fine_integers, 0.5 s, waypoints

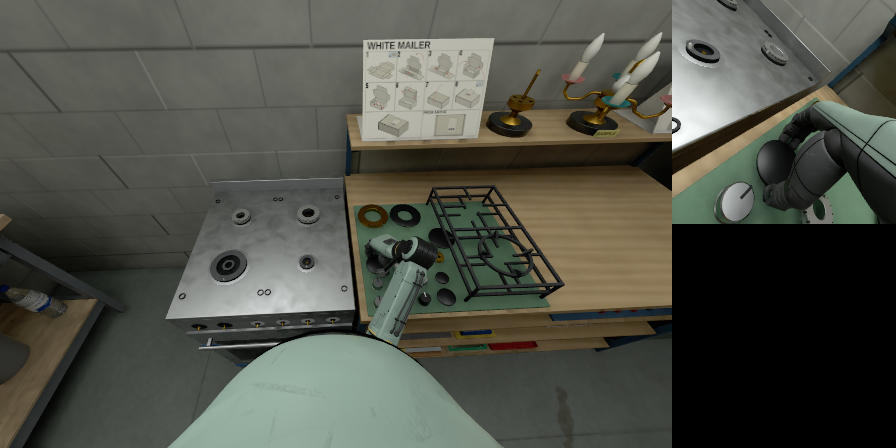R 549 -159 890, 0 0 -100, 93 37 0, 70, tips 20 12 149, 31 101 150, 7 100 149, -13 49 74. Base. Head -1 50. Camera 107 -2 1641, 64 -1 -77, -2 -100 0
54897,-15893,88970,17618,25997,41,6969,1950,1162,14858,3074,10061,14985,750,10020,14917,-1324,4852,7392,0,0,0,-186,8744

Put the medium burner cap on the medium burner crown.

54958,-15876,92087,17588,25965,95,5469,2152,4661,14263,2951,8241,14777,763,8398,14618,-1327,5038,6805,-3,0,-9,-188,8744
